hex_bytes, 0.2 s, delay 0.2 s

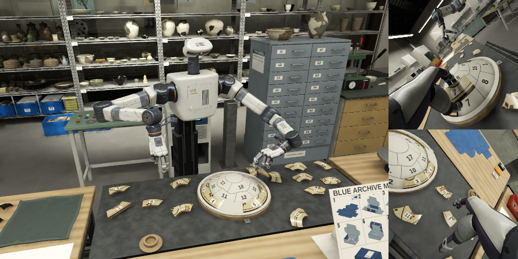R -168 643 1102, -15 94 31, 40 34 -85, 96, tips 15 -12 123, 23 106 124, 6 106 125, -10 40 66, -21 39 60. L 328 733 1178, -38 91 -19, 87 42 28, 48, tips 15 -15 124, 24 -78 125, 7 -78 125, -10 -42 56, -22 -42 51. Base. Camera 849, -1 40 92, 100 2 0

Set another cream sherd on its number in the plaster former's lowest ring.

8008008008008008000008008008008008008008008008008008008008008008008138328CB7F17FE802A7C800800800800800800800800800800800800800800800800800800
